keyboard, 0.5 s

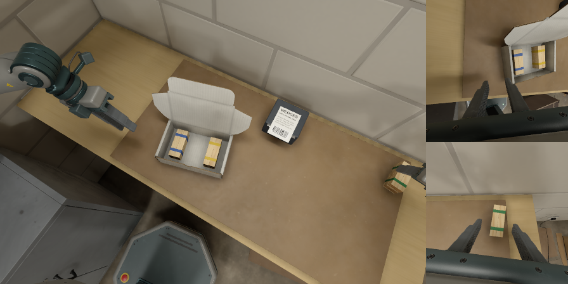R 584 644 132, 30 89 36, 77 0 -64, 75. L -273 600 284, 36 93 -9, 90 -37 -24, 40. Base. Camera 764, -1 93 36, 100 1 0

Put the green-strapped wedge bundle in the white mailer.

R> d15 f58 w13 L> a1 f1 w1
